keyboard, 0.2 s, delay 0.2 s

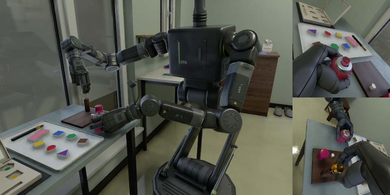R -292 248 872, 0 100 0, 51 0 -86, 21, tips 15 29 124, 24 64 125, 6 65 125, -9 41 58, -21 40 53. L -199 336 705, -71 46 54, 61 0 80, 37, tips 15 -19 124, 24 -69 125, 7 -74 125, -10 -42 57, -22 -41 52. Base. Camera 369, -1 32 95, 100 2 0

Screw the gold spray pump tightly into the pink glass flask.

R> d18 r13 s31 q11 x14 index 0 1 0 L> x14 thumb 0 -3 -2 index 0 1 0 middle 0 2 -1
